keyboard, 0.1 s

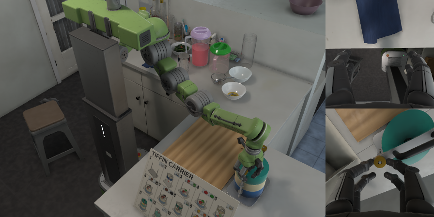R 297 1050 772, -1 100 0, 92 1 38, 25, tips 18 -20 147, 18 21 147, -18 18 146, -18 -18 146. L -161 1101 1852, 0 100 0, 75 0 -66, 126, tips 18 74 147, 18 -74 147, -18 -74 147, -18 74 147. Base. Camera 1253, -3 66 75, 100 5 0

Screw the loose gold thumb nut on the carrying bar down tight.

R> s1 x15 thumb 0 4 -2 index 0 -6 -3 middle 0 -6 -2 ring 0 6 -2
